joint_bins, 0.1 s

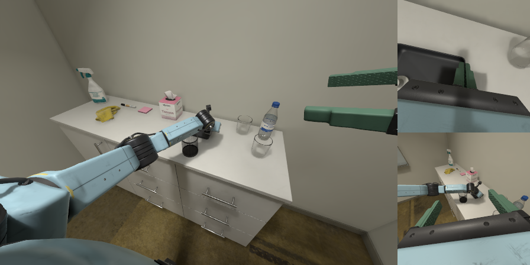R joints 60 43 -22 136 -96 69 8, 368 -82 411, 44 84 -31, 90 -40 18, 110. L joints 57 17 -54 55 -154 52 37, 714 195 28, 70 0 -72, 1 -100 1, 2. Torso joints 251. Camera 101 33 496, 73 30 -62, 38 -93 0

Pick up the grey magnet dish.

128 128 128 128 128 128 128 255 132 130 129 135 132 138 127 0 128
